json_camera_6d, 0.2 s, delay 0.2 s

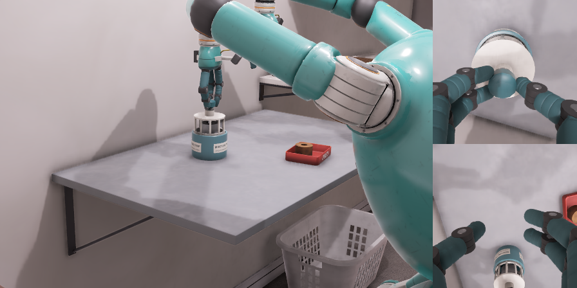R 132 -229 1701, -2 96 29, 78 20 -60, 41, tips 0 -30 145, 12 28 147, -12 28 147. L -18 -111 1545, -1 96 28, -32 26 -91, 20, tips 0 18 145, 12 -19 146, -12 -18 146. Base. Camera 1206, 2 -96 -28
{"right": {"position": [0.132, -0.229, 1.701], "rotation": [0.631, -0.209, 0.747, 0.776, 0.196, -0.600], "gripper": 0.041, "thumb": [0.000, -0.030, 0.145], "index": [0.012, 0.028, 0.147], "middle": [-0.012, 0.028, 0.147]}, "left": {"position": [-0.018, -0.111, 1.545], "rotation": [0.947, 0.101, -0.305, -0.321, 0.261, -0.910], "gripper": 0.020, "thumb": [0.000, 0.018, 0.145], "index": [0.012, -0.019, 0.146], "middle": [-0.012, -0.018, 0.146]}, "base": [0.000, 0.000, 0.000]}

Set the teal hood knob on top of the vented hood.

{"right": {"position": [0.132, -0.229, 1.701], "rotation": [0.631, -0.209, 0.747, 0.776, 0.196, -0.600], "gripper": 0.041, "thumb": [0.000, -0.030, 0.145], "index": [0.012, 0.028, 0.147], "middle": [-0.012, 0.029, 0.146]}, "left": {"position": [-0.018, -0.107, 1.546], "rotation": [0.905, 0.130, -0.406, -0.426, 0.250, -0.870], "gripper": 0.005, "thumb": [0.000, -0.003, 0.135], "index": [0.012, -0.001, 0.139], "middle": [-0.012, -0.002, 0.140]}, "base": [0.000, 0.000, 0.000]}
